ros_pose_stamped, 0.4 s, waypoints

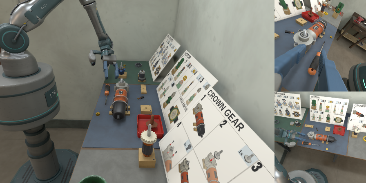R 465 85 100, 13 -80 -59, -96 -24 12, 43. Base. Camera 586 -845 513, 6 87 -48, 100 -4 4
pose: {position: {x: 0.4655, y: 0.0854, z: 0.1000}, orientation: {x: 0.719, y: -0.527, z: 0.323, w: 0.318}}
gripper: {position: 0.0434}
base: {forward: 0.0000, left: 0.0000, turn_left: 0.000}

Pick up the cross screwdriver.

pose: {position: {x: 0.4435, y: 0.1044, z: 0.0735}, orientation: {x: 0.660, y: -0.590, z: 0.308, w: 0.349}}
base: {forward: 0.0001, left: -0.0002, turn_left: 0.000}
